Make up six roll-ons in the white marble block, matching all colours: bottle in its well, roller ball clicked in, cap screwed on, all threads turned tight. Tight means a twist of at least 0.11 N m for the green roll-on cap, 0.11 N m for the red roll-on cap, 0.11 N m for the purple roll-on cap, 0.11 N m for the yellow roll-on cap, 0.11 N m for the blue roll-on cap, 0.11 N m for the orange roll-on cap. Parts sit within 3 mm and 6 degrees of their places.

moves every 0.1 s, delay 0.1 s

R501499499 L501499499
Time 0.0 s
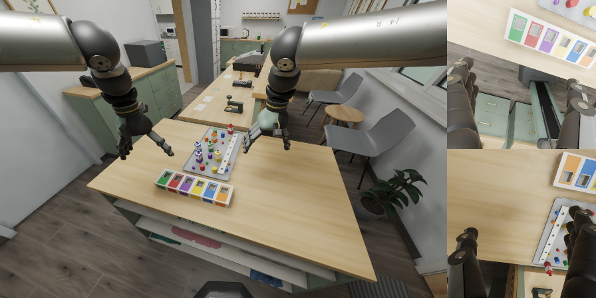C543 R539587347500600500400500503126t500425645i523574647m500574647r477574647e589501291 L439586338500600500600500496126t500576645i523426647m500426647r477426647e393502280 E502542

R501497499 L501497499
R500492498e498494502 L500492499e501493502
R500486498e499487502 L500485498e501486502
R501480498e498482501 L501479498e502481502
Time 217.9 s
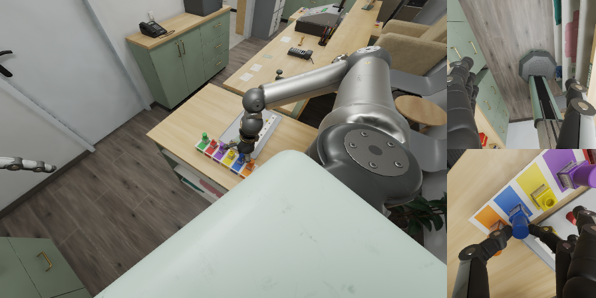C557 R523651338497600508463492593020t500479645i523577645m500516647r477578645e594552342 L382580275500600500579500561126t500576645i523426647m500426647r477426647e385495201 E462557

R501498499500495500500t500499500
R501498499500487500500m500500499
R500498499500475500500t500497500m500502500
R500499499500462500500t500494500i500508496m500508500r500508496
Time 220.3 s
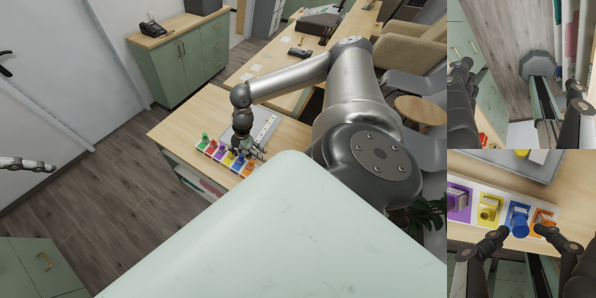C557 R523650338509600499599491491035t500473645i523603629m500525647r477603629e583549348 L382580275500600500579500561126t500576645i523426647m500426647r477426647e385495201 E462557

R501499498500446501500e500497500
R501500498500446501500
R501499498500445500500
R501499499500446500500
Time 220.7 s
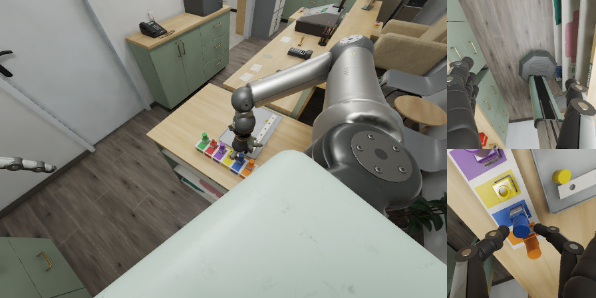C557 R523650338506600506574491567035t500473645i523603629m500525647r477603629e583549348 L382580275500600500579500561126t500576645i523426647m500426647r477426647e385495201 E462557

R501499499500457500500
R501500499500470500500
R500500499500485501500
R500499499500495501500
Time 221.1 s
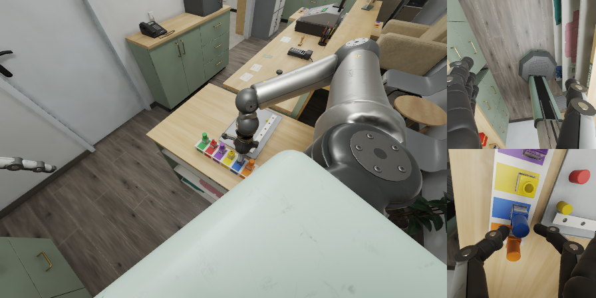C557 R523650338503600509525491596035t500473645i523603629m500525647r477603629e587549346 L382580275500600500579500561126t500576645i523426647m500426647r477426647e385495201 E462557

Re498496501
hold
hold
R500500498t500501500m500498500
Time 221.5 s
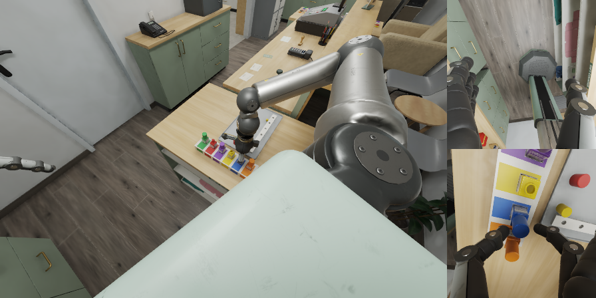C557 R523649338502600509524491597035t500473645i523603629m500525647r477603629e588548346 L382579275500600500579500561126t500576645i523426647m500426647r477426647e385495201 E462557

R500501498t500505500m500495500
hold
Rt500505500m500495500
Rt500505500m500495500
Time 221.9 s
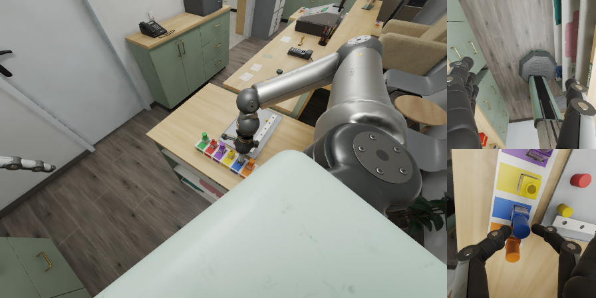C557 R523650338502600509524491597027t500477645i523603629m500521647r477603629e587548346 L382579275500600500579500561126t500576645i523426647m500426647r477426647e385495201 E462557

R500499499500502500500t500505500m500495500
R500499499500511500500t500505500m500495500
R500500499500522499500t500503499i500499501m500494498
R500501499500537499500t500509497i500495504m500485494r500497502
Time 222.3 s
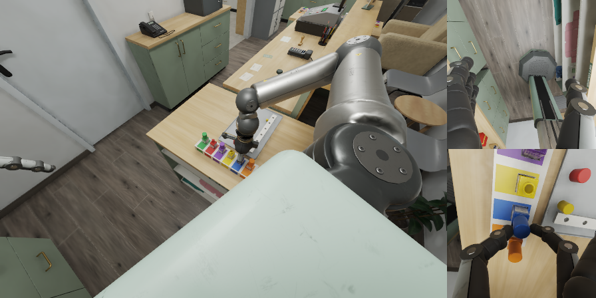C557 R523650338503600508535491593022t500480645i523603629m500519647r477603629e587548346 L382579275500600500579500561126t500576645i523426647m500426647r477426647e385495201 E462557

R500501499500549500500t500514494i500494505m500476489r500494505
R500500499500554500500t500516493i500494505m500475488r500494505
R500500500500554499500t500517493i500494505m500474488r500494505e492498504 Le499500502
R500499500501554499500i500494505r500494505
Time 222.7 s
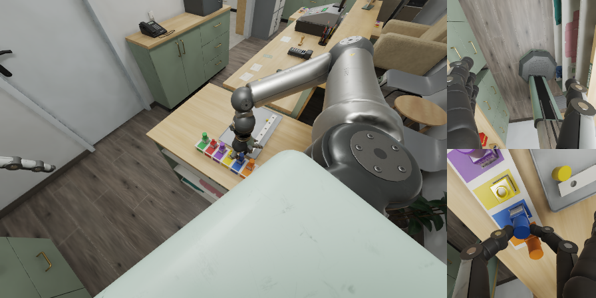C557 R523650338508600503588492546019t500481644i523597634m500517646r477597634e584549348 L382579275500600500579500561126t500576645i523426647m500426647r477426647e385495201 E462557

R500499500501555499500t500516494i500493505r500493505
R501500499500554500500i500493504r500493505
R501499499500554500500i500493504e505500498
R501499500500555500500i500493504r500495503
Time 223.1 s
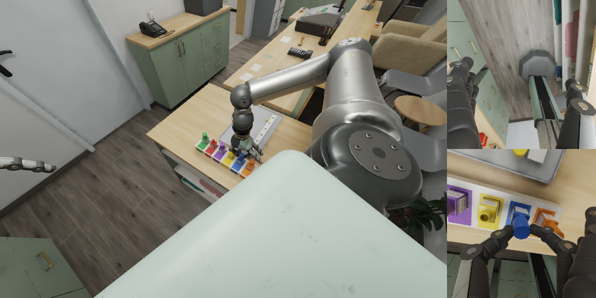C557 R523651338508600497594491466019t500481644i523589639m500517646r477590639e584550348 L382580275500600500579500561126t500576645i523426647m500426647r477426647e385495201 E462557

R501500500501555499500i500493504
R501500499500554499500i500493504r500497502
R501499499500554500500i500494503r500497502
R501499499500554500500e511500494
